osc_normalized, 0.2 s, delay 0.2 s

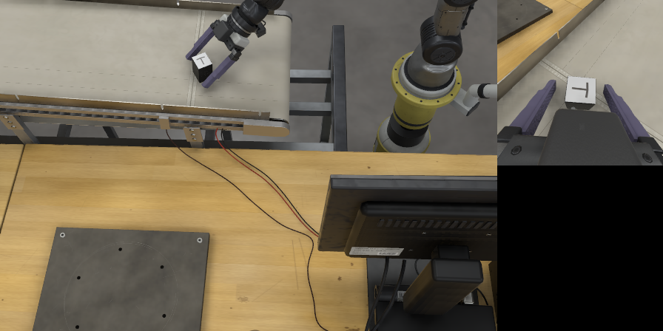R 460 -339 150, 75 -22 -63, -24 -97 5, 79. Camera 855 373 1184, -27 -38 -89, -75 66 -6

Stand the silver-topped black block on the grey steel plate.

[0.000, 0.000, 0.000, 0.000, 0.000, 0.000, 0.57]
